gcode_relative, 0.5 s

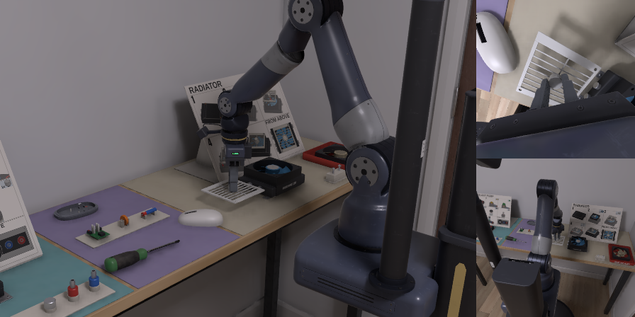R 470 -28 58, 0 0 -100, 66 -75 0, 25. Base. Camera -452 1210 692, 56 -76 -34, -80 -60 3

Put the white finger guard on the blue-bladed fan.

G91 G1 X-2.7 Y-65.3 Z41.6 A0.0 B0.0 C0.0 S19.2
